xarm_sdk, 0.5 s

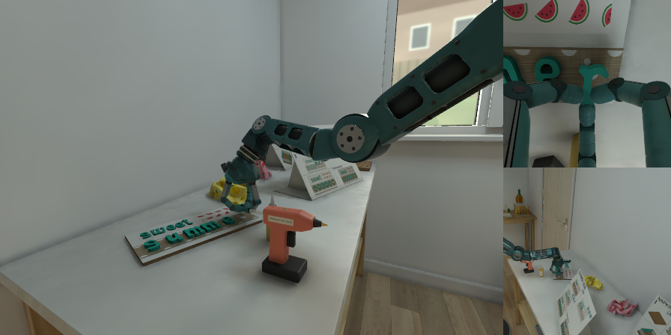R 650 36 33, 0 0 -100, -55 -84 0, 8, tips 0 -13 136, 11 6 136, -10 6 136. Base. Camera 153 463 287, 72 -67 -19, -68 -73 -3
arm.set_servo_cartesian([650.2, 36.5, 33.0, 179.8, 0.0, -33.4])
arm.set_gripper_position(47)
arm.move_thumb(0.0, -12.6, 135.9)
arm.move_index(11.0, 6.4, 136.0)
arm.move_middle(-10.2, 5.9, 135.7)
base.move(0.0, 0.0, 0.0)

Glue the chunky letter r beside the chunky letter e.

arm.set_servo_cartesian([650.2, 37.9, 21.3, 185.7, -0.1, -33.3])
arm.set_gripper_position(0)
arm.move_thumb(0.0, -8.6, 133.1)
arm.move_index(6.0, 0.4, 131.1)
arm.move_middle(-9.2, 3.9, 134.3)
base.move(0.1, 0.0, 0.0)
